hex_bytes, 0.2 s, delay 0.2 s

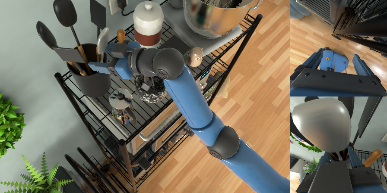R -125 603 415, -83 42 37, 41 0 91, 58. L -50 1454 -41, -5 99 15, 44 -11 89, 94. Camera 2349, 1 90 43, 100 -1 0

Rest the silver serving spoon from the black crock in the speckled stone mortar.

7FA801802800800800FEE800800800800800800000
